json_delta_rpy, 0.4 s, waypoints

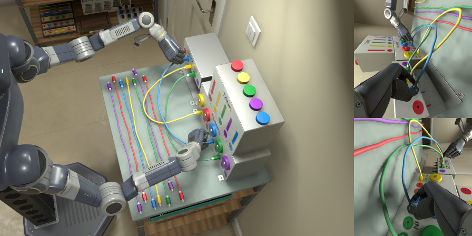R 709 -121 906, 71 -1 -70, 1 100 0, 0, tips 16 37 124, 16 56 125, 7 43 67, -10 41 59, -21 40 53. L 714 259 1011, 69 -1 -72, 2 100 0, 0, tips 17 -38 124, 17 -58 125, 7 -43 67, -10 -42 59, -21 -40 54. Base. Camera 330 -653 2194, 20 46 -87, 95 -30 6

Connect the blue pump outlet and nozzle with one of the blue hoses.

{"right": {"position": {"x": -4.0, "y": -0.5, "z": 4.5}, "rotation": {"roll": 0.0, "pitch": 0.0, "yaw": -0.4}, "grip": 0.11, "thumb": {"thumb_x": -1.6, "thumb_y": -8.2, "thumb_z": 0.6}, "index": {"index_x": -1.0, "index_y": 8.5, "index_z": -0.5}, "middle": {"middle_x": -0.8, "middle_y": 0.3, "middle_z": 6.8}, "ring": {"ring_x": 0.0, "ring_y": 0.0, "ring_z": 4.9}, "little": {"little_x": -0.1, "little_y": -0.7, "little_z": 5.9}}, "left": {"position": {"x": -5.0, "y": -0.4, "z": 5.6}, "rotation": {"roll": 0.0, "pitch": -0.2, "yaw": 0.1}, "grip": 0.11, "thumb": {"thumb_x": -2.0, "thumb_y": 9.8, "thumb_z": 0.6}, "index": {"index_x": -2.5, "index_y": -6.9, "index_z": 0.1}, "middle": {"middle_x": 0.0, "middle_y": -0.1, "middle_z": 6.4}, "ring": {"ring_x": 0.0, "ring_y": 1.8, "ring_z": 6.9}, "little": {"little_x": 0.2, "little_y": 0.4, "little_z": 3.4}}}
